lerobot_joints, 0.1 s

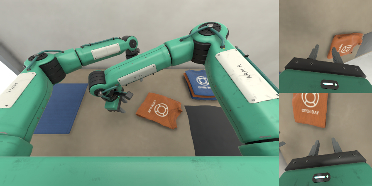R joints 97 -3 -105 103 -90 92 24, 425 79 920, 13 -29 -95, -98 12 -17, 43. L joints 82 17 -88 73 103 -88 -153, 624 13 914, -29 -20 -94, -42 -86 31, 46. Torso joints 624. Base. Head 0 52. Camera 132 1 1407, 61 0 -79, 0 -100 0
{"right_j1.pos": 96.6, "right_j2.pos": -3.2, "right_j3.pos": -105.2, "right_j4.pos": 103.3, "right_j5.pos": -90.0, "right_j6.pos": 91.9, "right_j7.pos": 24.2, "right_grip.pos": 39, "left_j1.pos": 82.0, "left_j2.pos": 16.9, "left_j3.pos": -87.8, "left_j4.pos": 72.6, "left_j5.pos": 103.0, "left_j6.pos": -87.7, "left_j7.pos": -152.6, "left_grip.pos": 42, "t1.pos": 623.6, "forward.pos": 0.0, "left.pos": 0.0, "turn_left.pos": 0.0, "pan.pos": -0.1, "tilt.pos": 51.9}

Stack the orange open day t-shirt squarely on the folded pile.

{"right_j1.pos": 96.8, "right_j2.pos": -3.9, "right_j3.pos": -106.1, "right_j4.pos": 101.4, "right_j5.pos": -89.7, "right_j6.pos": 93.2, "right_j7.pos": 31.8, "right_grip.pos": 39, "left_j1.pos": 81.0, "left_j2.pos": 17.2, "left_j3.pos": -87.0, "left_j4.pos": 73.2, "left_j5.pos": 103.8, "left_j6.pos": -86.6, "left_j7.pos": -151.8, "left_grip.pos": 42, "t1.pos": 623.6, "forward.pos": 0.0, "left.pos": 0.0, "turn_left.pos": 0.0, "pan.pos": -0.1, "tilt.pos": 51.9}
